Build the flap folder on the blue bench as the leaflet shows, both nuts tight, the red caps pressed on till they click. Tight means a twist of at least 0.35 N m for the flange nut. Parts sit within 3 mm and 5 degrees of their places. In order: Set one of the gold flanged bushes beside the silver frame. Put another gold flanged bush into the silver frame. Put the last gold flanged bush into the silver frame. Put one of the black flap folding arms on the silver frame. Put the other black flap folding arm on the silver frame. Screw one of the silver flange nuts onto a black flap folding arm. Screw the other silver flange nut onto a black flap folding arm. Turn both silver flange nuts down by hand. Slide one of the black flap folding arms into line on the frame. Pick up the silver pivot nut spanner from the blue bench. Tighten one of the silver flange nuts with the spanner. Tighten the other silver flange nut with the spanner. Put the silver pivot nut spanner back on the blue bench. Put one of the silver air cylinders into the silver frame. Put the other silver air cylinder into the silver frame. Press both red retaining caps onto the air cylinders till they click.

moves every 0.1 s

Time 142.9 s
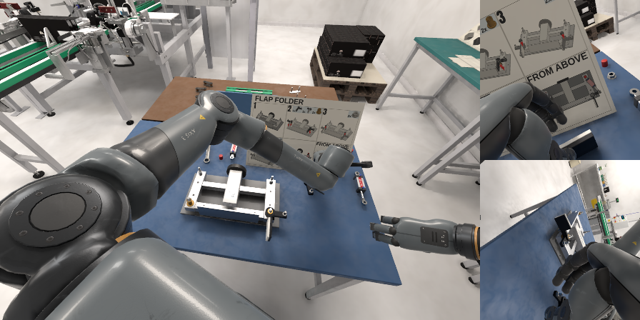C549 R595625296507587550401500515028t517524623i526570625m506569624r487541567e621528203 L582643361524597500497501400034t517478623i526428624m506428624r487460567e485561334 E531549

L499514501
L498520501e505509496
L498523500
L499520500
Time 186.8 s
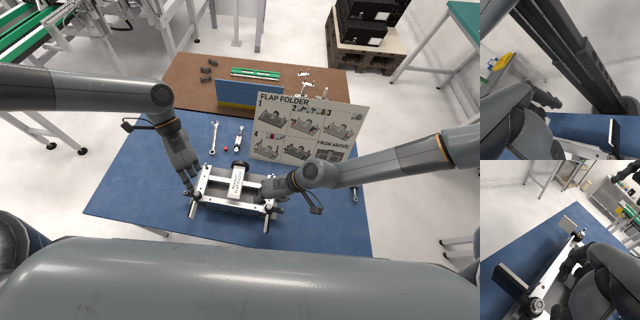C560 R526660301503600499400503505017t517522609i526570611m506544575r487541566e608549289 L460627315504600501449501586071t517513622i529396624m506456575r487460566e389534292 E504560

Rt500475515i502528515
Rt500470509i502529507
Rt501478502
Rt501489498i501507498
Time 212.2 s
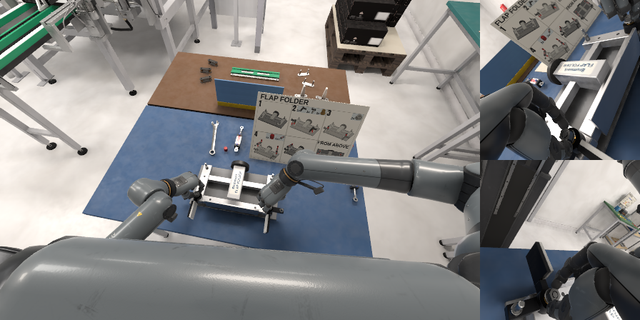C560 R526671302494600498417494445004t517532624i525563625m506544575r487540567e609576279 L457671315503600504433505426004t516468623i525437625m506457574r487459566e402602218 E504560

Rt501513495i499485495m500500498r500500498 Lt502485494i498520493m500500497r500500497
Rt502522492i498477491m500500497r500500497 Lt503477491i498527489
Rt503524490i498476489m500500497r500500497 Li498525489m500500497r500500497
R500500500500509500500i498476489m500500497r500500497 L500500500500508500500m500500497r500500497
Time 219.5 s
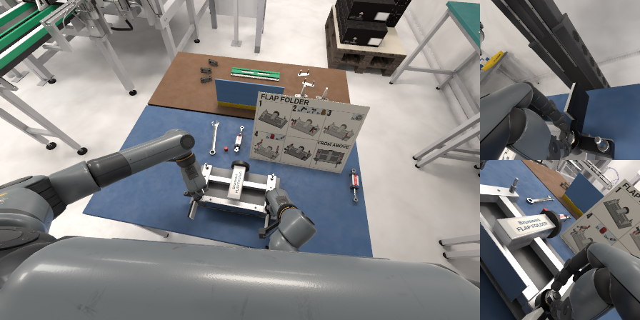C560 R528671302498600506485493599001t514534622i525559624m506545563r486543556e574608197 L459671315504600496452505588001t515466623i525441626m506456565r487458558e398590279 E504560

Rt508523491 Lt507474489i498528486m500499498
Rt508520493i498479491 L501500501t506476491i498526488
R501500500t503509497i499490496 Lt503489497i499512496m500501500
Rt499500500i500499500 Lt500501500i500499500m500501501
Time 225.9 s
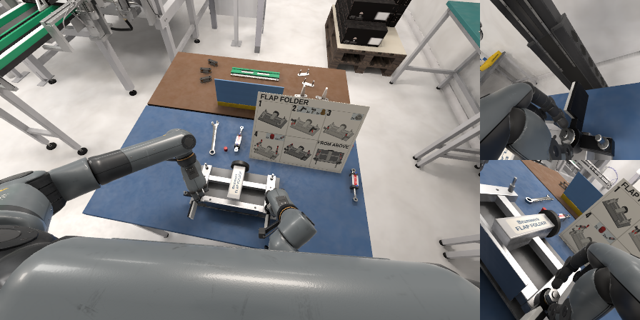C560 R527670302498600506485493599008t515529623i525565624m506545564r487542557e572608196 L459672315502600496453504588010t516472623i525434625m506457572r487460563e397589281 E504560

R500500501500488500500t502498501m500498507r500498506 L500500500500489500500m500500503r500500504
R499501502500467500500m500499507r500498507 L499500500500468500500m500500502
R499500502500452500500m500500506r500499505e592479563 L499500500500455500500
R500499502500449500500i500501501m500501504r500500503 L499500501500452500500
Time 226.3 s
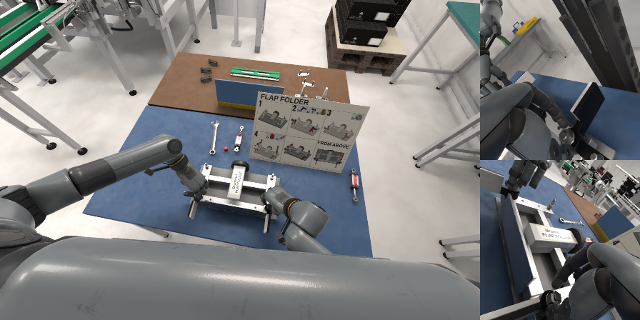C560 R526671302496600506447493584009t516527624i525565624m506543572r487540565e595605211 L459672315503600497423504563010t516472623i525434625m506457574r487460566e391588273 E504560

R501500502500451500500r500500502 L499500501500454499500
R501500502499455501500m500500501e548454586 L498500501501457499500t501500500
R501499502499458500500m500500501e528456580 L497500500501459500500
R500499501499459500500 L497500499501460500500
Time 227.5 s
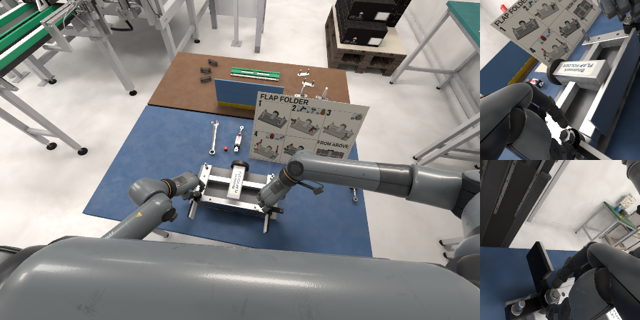C560 R525671302494600498417494445010t516527624i525566625m506544575r487540566e609578276 L457671315503600504433505426010t517472623i525434625m506457575r487459566e398600221 E504560

hold
hold
R501500499
L501500499
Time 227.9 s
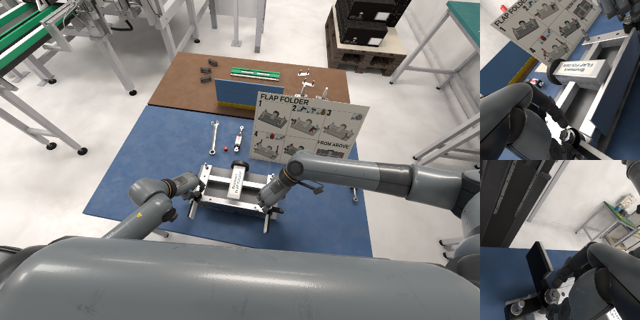C560 R526671302494600498417494445010t516527624i525566625m506544575r487540566e609579276 L457672315503600504433505426010t517472623i525434625m506457575r487459566e398600221 E504560

hold
L500500500
hold
hold
Rt500506500i499493500 Lt500496500i500504500
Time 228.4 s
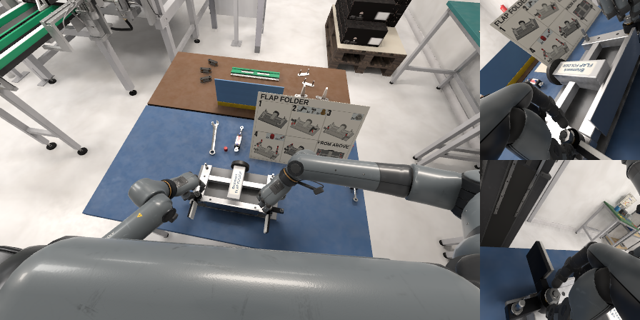C560 R526671302494600498417494445010t516527624i525566625m506544575r487540566e609578276 L457672315503600504433505426010t517472623i525434625m506457575r487459566e398600221 E504560

hold
Rt500506500i499493500 Li500504500
Rt501501500i500495499 Lt500497500i500504500
Rt502510497i499487495m500500499r500500499 Li500503499
Rt502519493i498478491m500500497r500500497 Lt501488497i499512496m500500498r500500498
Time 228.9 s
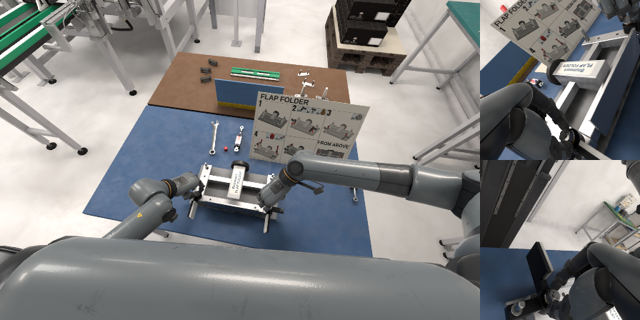C560 R526671302494600498417494445003t516532624i525561626m506544574r487540566e609578276 L457671315503600504433505426005t517469624i525438625m506457575r487459566e398600221 E504560

Rt504526489i498472486 Lt502479492i498520491m500500497r500500497
Rt504525490i498473487m500500497r500500497 Lt503477491i498523490m500500497r500500497
R501500501500509499500i498472487m500500497r500500497 L501500501500508500500t504477491i498524489m500500497r500500497
R501500501500526499500t507523491m500500497r500500497 L502500501500525500500m500500497r500500497
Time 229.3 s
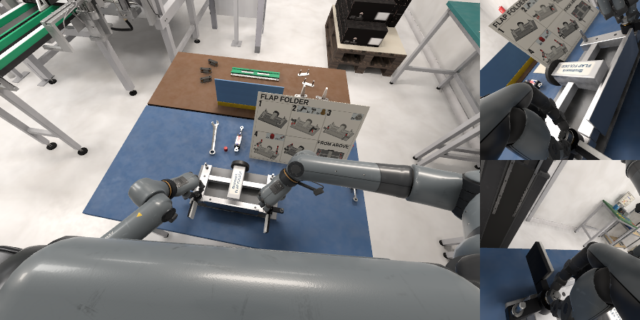C560 R526671302494600498416494446000t513535623i525560625m506544571r487540563e610578275 L458672315503600504432505427001t515466623i525440624m506457572r487459563e396599223 E504560

R502500502501538500500m500500497r500500497 L501500502500537500500t506477491m500500497r500500497e456463565
R503500502501542500500 L500500502500539500500t508476491i498521490m500500497r500500497
R503500501501542501500t509524491m500500497r500501497 L500500502499539500500e484473560
R502500500501540501500 L500500502499538500500m500500497r500499498
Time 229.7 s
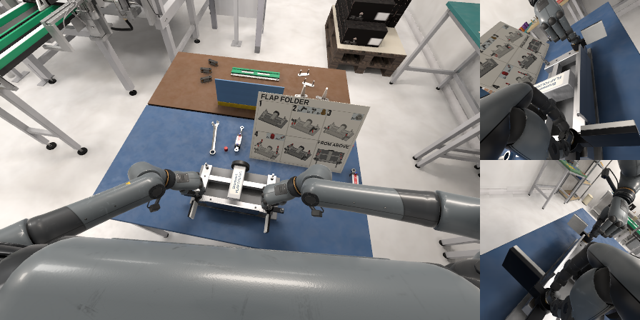C560 R526671302494600501400494506000t514535623i525560626m506544567r487540559e618579261 L458672315504600502403505477001t514466623i525441624m506456568r487459559e383585249 E504560

R501500499500539501500m500500497e497535431 L501500502499538500500
R501500499501540501500m500501498r500501499 L501500502499538499500i498522490m500500497r500499498
R501500499501542500500 L502500501500540499500
R501500499501544500500 L502500501500542500500
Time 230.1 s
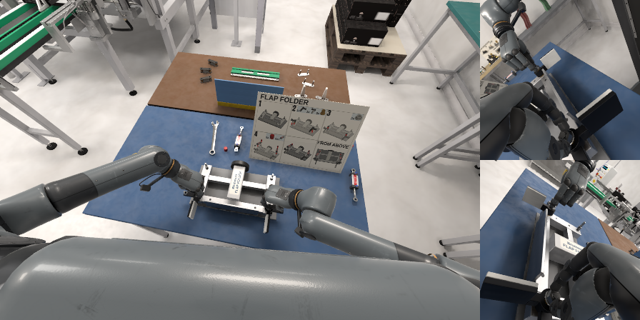C560 R526671302494600504420493560000t513534623i525559625m506545564r487542557e611595230 L458672315505600500406505534001t515466623i525441624m506456564r487458557e386585265 E504560

R501500499501545500500 L502500501499543500500t507476491m500499499r500499499
R502500498500546499500 L503500501499543500500
R501500498500545499500 L503500500500542500500
R501500498500530499500 L502500500500528500500
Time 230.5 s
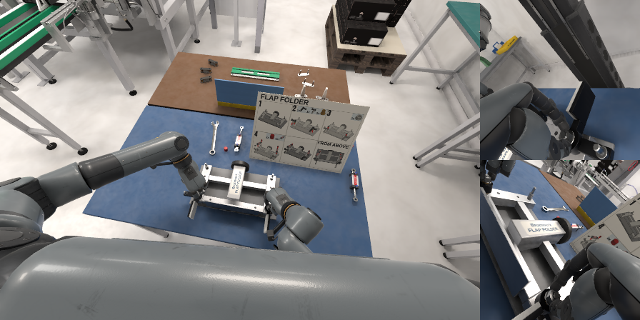C560 R527671302497600506467493594001t514534623i525559625m506545564r487542557e579608200 L459672315503600497438505578002t515466623i525441624m506456564r486457556e395588278 E504560

R501500498501512499500 L502500500499512500500
R502500499t510525490i498473486m500500499r500501499
R502500499500501500500 L502500500500500501500
hold
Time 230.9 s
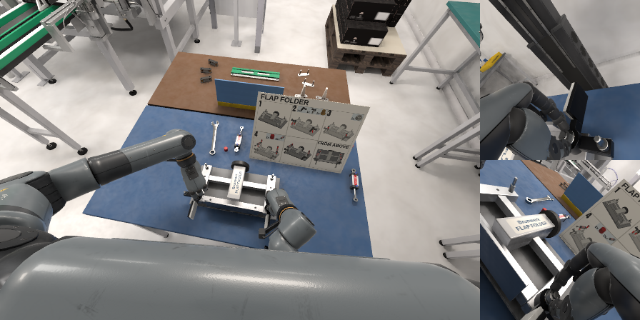C560 R527671302498600507485493599001t515534623i525559625m506545563r486543556e572608196 L459672315502600496453505588001t515466623i525441624m506455564r486457556e397589280 E504560

hold
Rt506521492i498476489 Lt506480492i498520491
Rt503509497i499490496 Lt503491498i499509497
Rt500499500i500501500 Lt500501500i500499500
Rt500499500 Lt500501500i500499500
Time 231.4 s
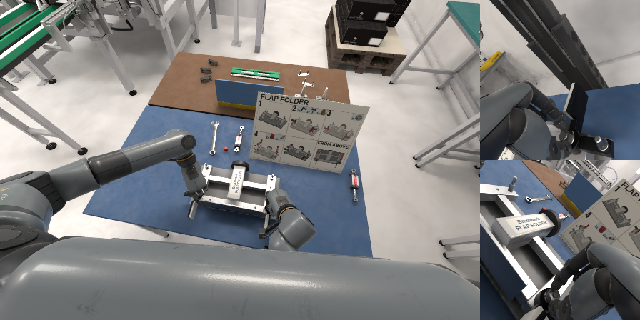C560 R528671302498600507486493599003t515533623i525562626m506545563r486543556e572608196 L459672315502600496453505588004t515468623i525439625m506455564r486457556e397589281 E504560

Rt500498500i500501500 Lt500501500i500499500
Rt500498500i500501500 L501500500t500502500i500498500
Rt500495500i500503499m500500501r500500501 Lt500503500i500497500
Rt501496500i500504499m500499505r500499505
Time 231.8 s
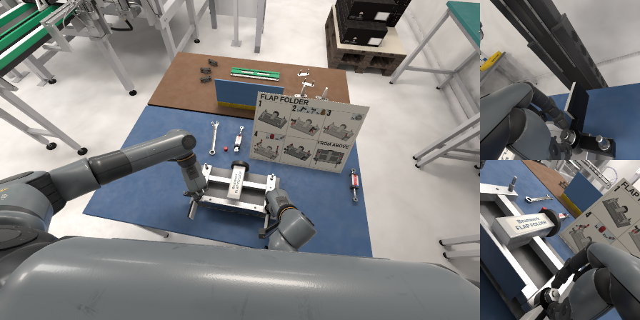C560 R528671302498600507486493599008t515529623i525564625m506545564r486543557e572608196 L459672315502600496453505588008t515470623i525436625m506455564r486457556e397589281 E504560

Ri500503499m500498507 Lt501502500i500499500m500501504r500501503
Ri500501500m500499507r500499505 Lm500500506r500501505
R500500500500498500500i500499500m500500506r500499505 L500500500500499500500t501501500i500499500m500500506r500501505
R499500501500482500500m500501504r500499505 L499500500500483500500t501501500m500500506r500501506
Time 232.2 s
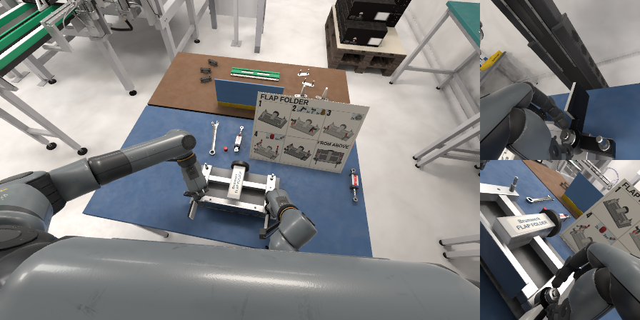C560 R528671302498600507485493599010t516528623i525566625m506543572r487541563e573608196 L459672315502600496452505588010t516472623i525436625m506456569r487458561e397589281 E504560

R498500503500461500500m500501503 L499500501500463500500m500500505r500501505
R499499503500450500500 L499500501500453500500m500500504r500501504
R500499502500450501500m500500501e585462585 L499500501500452500500
R501500501499453501500 L498500500500454500500
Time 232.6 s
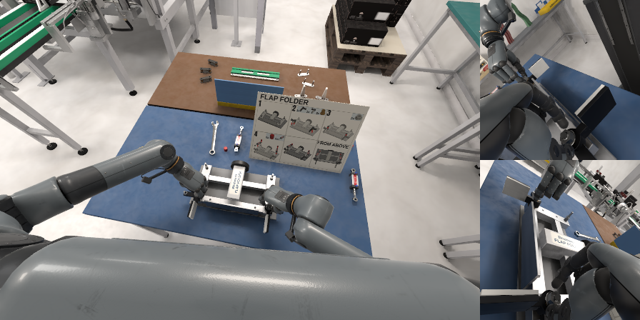C560 R526671302495600505422493562010t516527623i525565625m506544575r487541566e605600222 L458672315504600498407504536010t517472623i525435625m506456575r487460566e388587267 E504560

R502500501499456500500e542455583 L497500500501458499500r500500501e482489466
R501500501499458500500e522459577 L497501500501460499500
R499499501499459500500 L497501499501461500500
R500499501499459500500e497468567 L499500498501460500500
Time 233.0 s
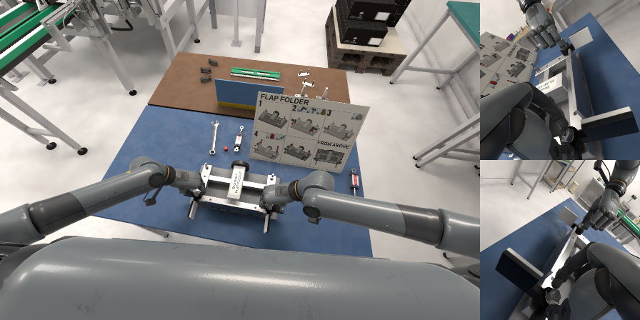C560 R526671302494600503401494513010t516527623i525565625m506544575r487541566e617582255 L458672315504600501401504484010t517472623i525435625m506456575r487460567e382583253 E504560

R500499501499458500500 L502499498501460499500e511522443
R498499499498455501500 L502499498501458499500
R498498499498457501500 L499499498501460500500
R498498499499474500500 L497499498501475501500
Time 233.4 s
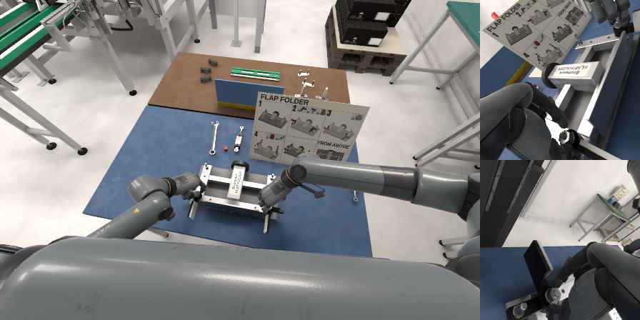C560 R526672302494600499415494448010t516527623i525566625m506544575r487541566e611578275 L458672315504600503431505428011t516473623i525435625m506456575r487460567e392596227 E504560

R499499500499491500500 L498500499501491501500
hold
hold
hold
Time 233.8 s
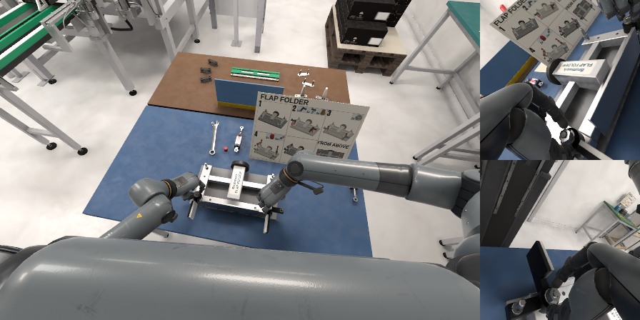C560 R526672302494600498417494445010t516527623i525565625m506544575r487541566e609578276 L457672315503600504433505426011t516473623i525435625m506456575r487460567e396598222 E504560

hold
Rt501504500i500495500 Lt500496500i499504500
hold
Rt500504500i499495500 Lt500496500i499505500
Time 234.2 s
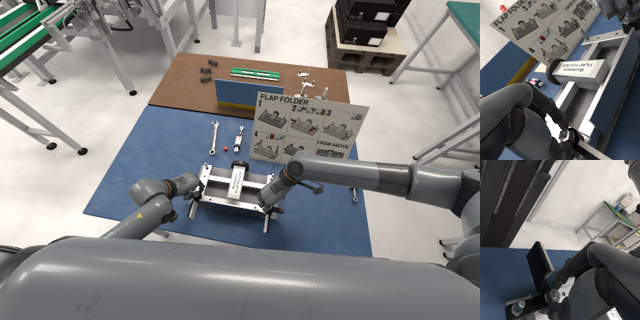C560 R526672302494600498417494445006t517531623i525563625m506544575r487541566e609578277 L457672315503600504433505426006t517469623i525437625m506456575r487460567e396598223 E504560

Rt500503501i500500499 Lt500497500i500501500
Rt500499500i500497499 Lt500497500
Rt501509497i499488496m500500498r500500499 Lt501495499i500507498r500500499
Rt502517493i498479492m500500497r500500497 Lt502486496i499517494m500500497r500500497
Rt503520493i498477491m500500497 Lt503478491i498525489
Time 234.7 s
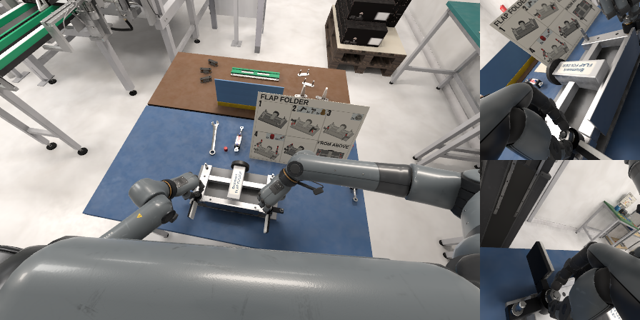C560 R526672302494600497417494445002t516533622i525560625m506544573r487541564e609578277 L457672315503600504433505426002t516467623i525440625m506456573r487460565e396598223 E504560

R501500501500512500500t503516494i498481492m500500497r500500497 L501500501500511500500t503477491i498525489m500500497r500500497
R502500501501530499500t504518494i498479491m500500497r500500497 L502500501500528500500t504477491i498525489m500500497r500500497e462471551
R502500501501540499500t505521492i498477489m500500497 L501500502500538500500t506477491m500500497r500500497
R503500501500541500500t506522492i498476489m500500497r500500497 L500500502500540500500i498522489m500500497r500500497e473460571
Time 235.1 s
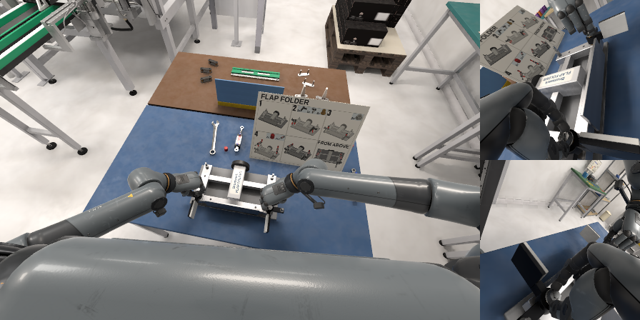C560 R526671302495600500401495486001t514534622i525560624m506544569r487541561e615577269 L459672315504600503409505460001t513466623i524442624m506456569r487460561e384588241 E504560

R503500501500541501500m500500497e514512452 L500500503499538500500t509476490m500500497r500500497
R502500500501540501500m500500497r500501497 L500500502499537500500
R501500499501539501500 L500500502500538500500t508476491m500500497r500499498
R500500499501540501500m500500497r500501498e480543419 L501500502500539499500
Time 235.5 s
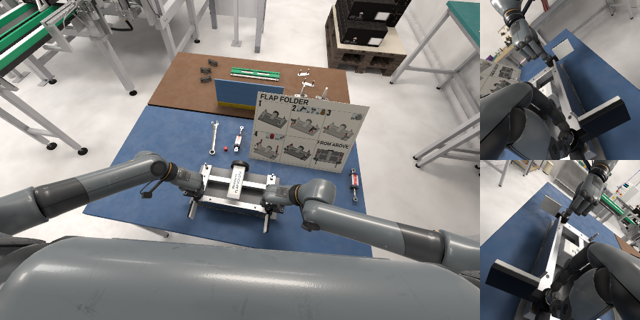C560 R526671302494600502410493543000t514534622i525559624m506544565r487542557e616587246 L458672315504600500401504515001t514466623i525441624m506456566r487459558e382581261 E504560

R501500499501542500500 L502500502499541499500
R501500499501544500500 L502500501500542500500i498523489m500499498r500499499
R501500499501545499500t508522491m500501499r500501500 L502500501500543500500
R501500498501546499500 L503500501500543500500
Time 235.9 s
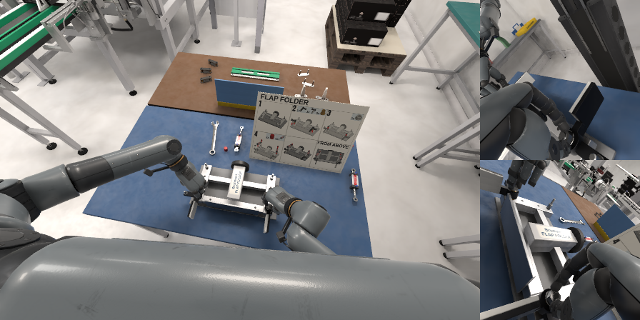C560 R527671302496600506454493589001t514534622i525559624m506545563r486543557e596604211 L459672315504600497429505570002t514467623i525442624m506455564r487458557e390585275 E504560

R502500498501543499500 L503500501500540500500
R502500498500528499500 L502500501500526501500
hold
hold
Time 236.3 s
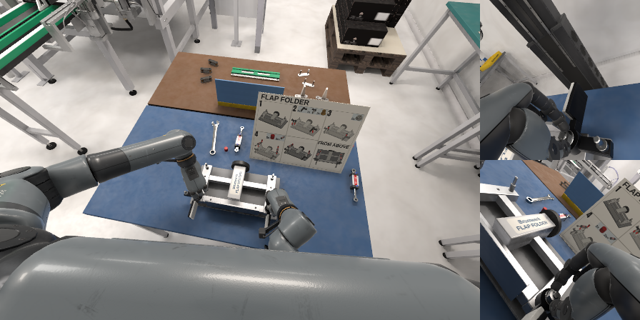C560 R528671302498600506485494599001t514534622i525559625m506545563r486543557e572608196 L459672315502600496453505588002t514466623i525441624m506455563r487458557e397587282 E504560

L502499501500500500500
Lt508476491r500499499
Rt506517494i498481492 Lt506482494i498518493
Rt502506499i499494498 L502500501t502494498i499506498r500501500
Rt500499500i500501500 Lt500501500i500500499r500501501
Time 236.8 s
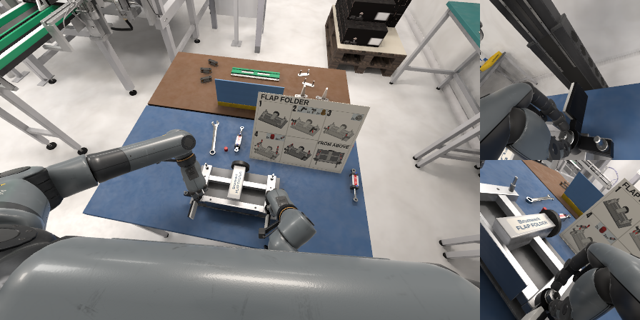C560 R528671302499600506485493599001t515534622i525560625m506545563r486543557e572608196 L459672315503600496453505588002t515466623i525441625m506455563r486457556e397587282 E504560

Rt500499500i500501500 Lt500501500i500499500
Rt500498500i500501500 Lt500502500i500499500
Rt500498500i500501500 Lt500502500i500499500
Rt500497500i500502500 Lt500503500i500498500
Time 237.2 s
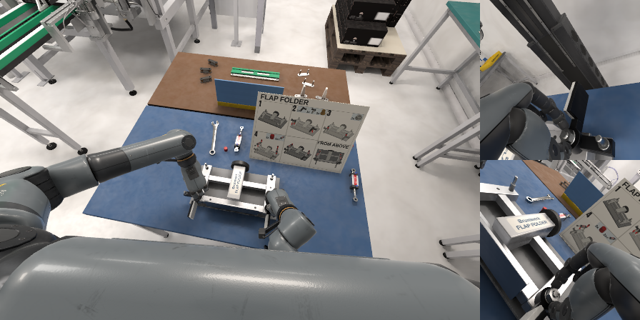C560 R527671302499600506485494599005t515532623i525563625m506545563r486543557e571608196 L459672315503600496453505588006t514469623i525438625m506455563r487458557e397587282 E504560

Ri500501499 Li500498500
Ri500501499
Lt501501500m500501504r500501503
R499499501500497500500 L500500500500497500500i500499500m500501507r500501505
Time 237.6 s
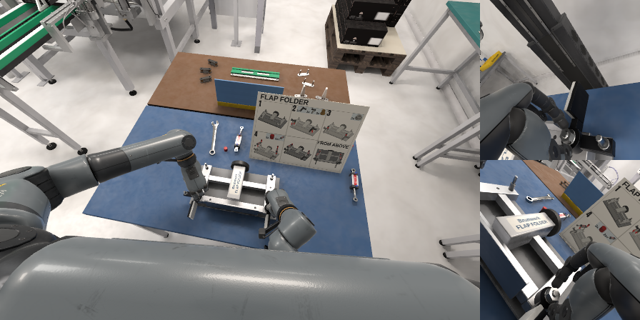C560 R527671302499600506485494599008t515529623i525565624m506545563r486543557e571608196 L459672315503600496452505588009t515472623i525436625m506456566r487459559e397587282 E504560

R499500502500478500500m500500501r500500501 L499500500500479500500t502501501m500502507r500501505
R499500502501458500500t501499500m500499505r500499505e586486550 L499500500500460500500m500500506r500501505
R500499502500450501500t501498501m500498507r500499505 L499500501500453500500m500500504r500501504
R501500502499450501500t501499501m500499507r500499505 L499499501500452500500m500499503r500500503
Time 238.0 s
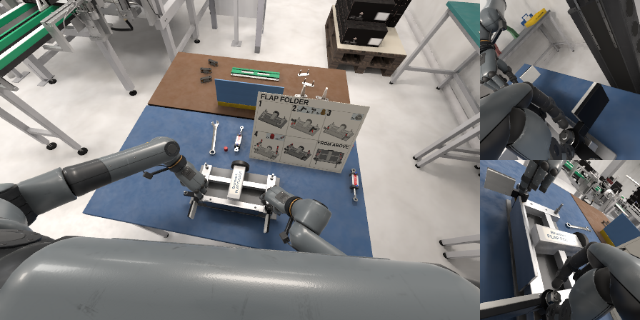C560 R526671302496600506432493573009t516528623i525565624m506543569r487542561e599603215 L459672315504600498413504548010t516472624i525435625m506456573r487460565e389585273 E504560

R501500502499454501500t501499501m500500506r500499504 L498500501500455500500r500500502
R501500501499457500500t501500500r500499504e536457580 L497500500500459499500m500500501
R500499501499458500500m500500503r500499503 L496500499501460499500
R499499501499459501500e506463573 L497500499501460500500
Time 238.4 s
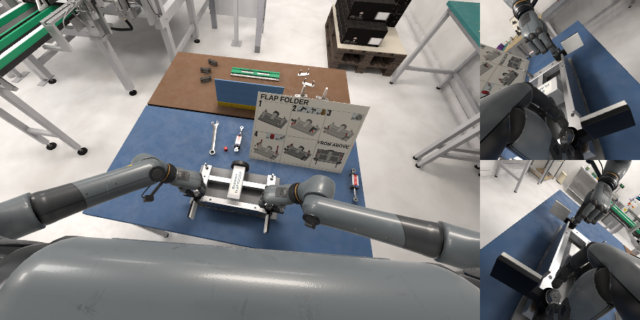C560 R526672302494600503402494517009t517528623i525565624m506543574r487540566e617585249 L458672315504600500401504488010t517472624i525435625m506456575r487460567e382581258 E504560

R501499501499459500500 L500500499501461500500
R499499500499458500500 L502499498501460499500e511526442
R498498500499456500500 L502499498501459499500
R497498499498460500500 L499499498501463500500
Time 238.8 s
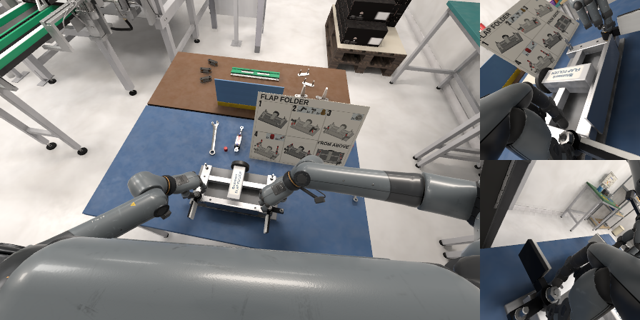C560 R526672302494600500407495463010t517528623i525566625m506543575r487540566e613577271 L458672315504600502420505440011t516473624i525435625m506456575r487460567e386591235 E504560

R498499499498477501500i500499500 L497500499501478501500
L498500500501492501500
hold
hold
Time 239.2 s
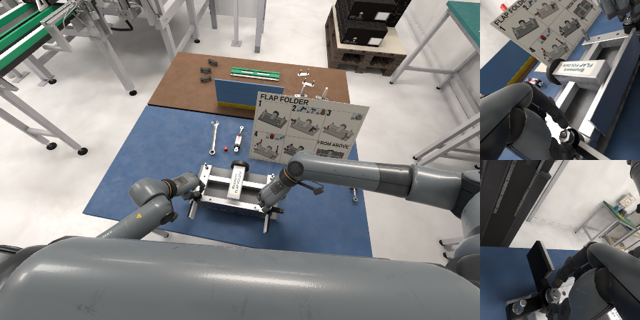C560 R526672302494600498416494445009t517528623i525565625m506543575r487540566e609579276 L457672315503600504434505425010t517473624i525435625m506456575r487460567e393597225 E504560

hold
Lt500498500i500501500
Rt500504500i500496500 Lt500494500i499505500
hold
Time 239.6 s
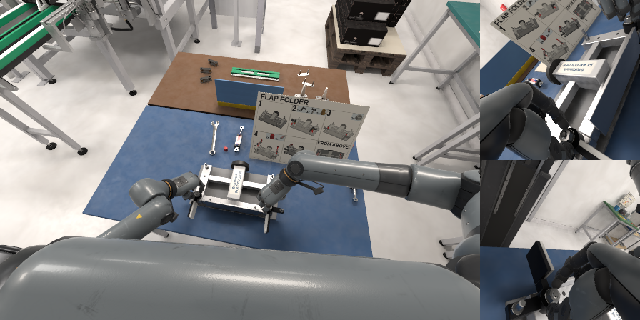C560 R526672302494600498416494445008t517529623i525564625m506543575r487540566e609579276 L457672315503600504433505426007t517470624i525437625m506456575r487460567e394597225 E504560

Rt500504500i500496500 Lt500494500i499505500
Rt500504500i500501500 Lt501494498i500506498
Rt501501499i500497499 Lt502484495i499515494m500500497r500500498
Rt501510497i499488496m500500498r500500498 Lt503476490i498523489r500500497
Rt502516495i499482494m500500497r500500497 Lt503475490i498524489m500500497r500500497
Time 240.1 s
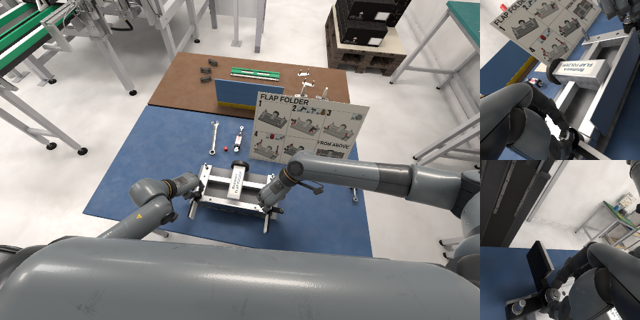C560 R526672302494600498416494445003t517533623i525563625m506543574r487540566e609579276 L457672315503600504433505426002t515466623i525440625m506456572r487460565e394597224 E504560

Rt501509497i499488496m500500497r500500497 Lt505475490i498524489m500500497r500500497
R501500500500513499500m500500497r500500497 L501500501501513500500m500500497r500500497
R501500501500531499500m500500497r500500497 L502500502501531500500i498524489m500500497r500500497e462466557
R502500501501540500500t503511497i499488496m500500497r500500497 L501500502500539500500t509476490m500500497r500500497
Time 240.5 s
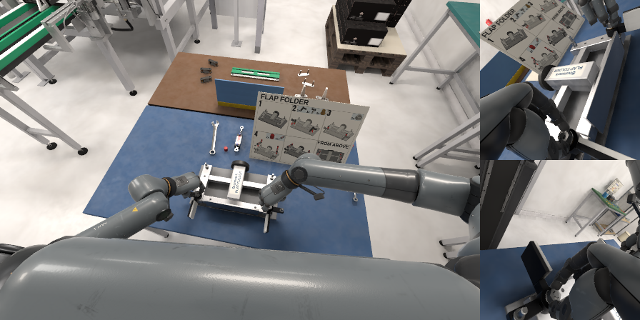C560 R526672302495600499407495465002t515533622i525561624m506544570r487540562e612578273 L458672315504600504419506442000t512466623i525442624m506456569r487460561e386590236 E504560

R503500501501542500500t504514496i499486495m500500497r500500497 L500500503499539500500e477457574
R503500500500541501500t504517495i499483493m500500497e513514451 L500500503499538500500m500500497r500499498
R501499500501539502500t504518494i499480492m500500497r500501498 L500500502499538500500
R500499499501539501500t504521492i498477490m500500497r500501498 L501500502500538500500
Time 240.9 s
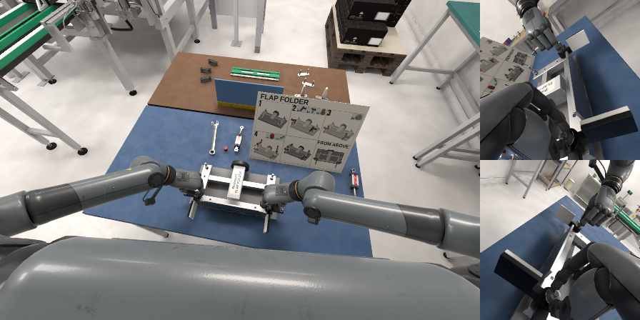C560 R526671302494600501403493524001t516534623i525561624m506544566r487541559e617583252 L458672315504600501400504495001t514466623i525441624m506456565r487459558e380577262 E504560

R499499499501541500500m500501498 L501500501500539500500m500499498r500499498
R500499499501543500500t505521492r500501499e461546412 L501500501499541500500
R501499499501544500500t507522492m500501499 L502500501499542500500
R501500499501545499500 L502500501500542500500
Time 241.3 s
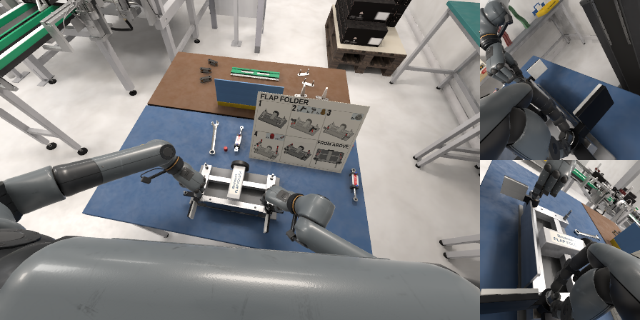C560 R526671302495600504435493576001t513534623i525559624m506545564r487542557e603601218 L458672315504600498415504553002t514466623i525441624m506455563r487458556e387581274 E504560

R501500499501546499500 L502500501500542500500
R502500499501542499500 L502500500499539500500
R502500499500525499500 L502500501499524500500
R501500499500509499500 L502500501
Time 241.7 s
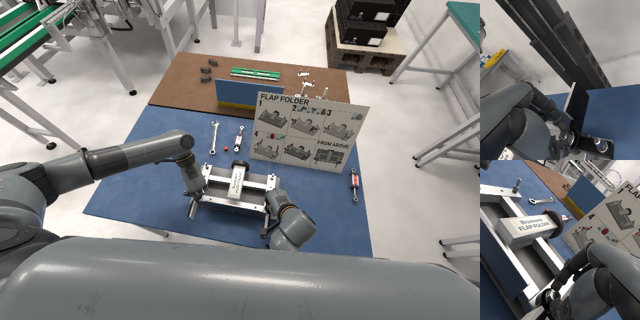C560 R528671302498600506484494599001t514534623i525559624m506545563r487542557e573608197 L459672315503600496452505587001t514466623i525441624m506455563r487458556e397584284 E504560

Lt508475490r500499500
Rt508519493i499482492r500501499
Rt505511497i499489496 Lt506482494i498517493
R501500500t501503499i500496499r500499500 Lt502495499i500505499
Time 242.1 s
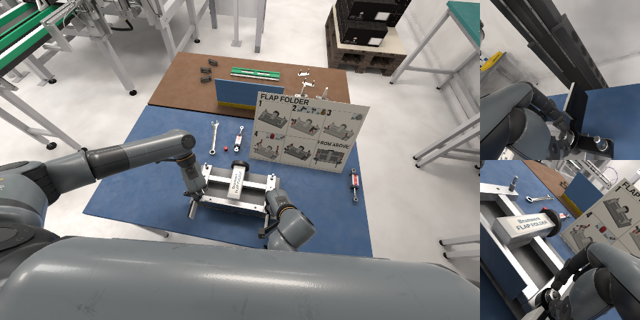C560 R527671302499600507485493599002t515534623i525560624m506545563r486543556e571608196 L459672315503600495453505588002t514466623i525441625m506455563r486457556e396584284 E504560

Rt499500500i500499500r500499501 Lt500501500i500499500r500501500
Rt499499500i500500499 Lt500501500i500499500
Rt499498500i500501500 Lt500502500i500499500
Rt499498500i500502500 Lt500502500i500498500
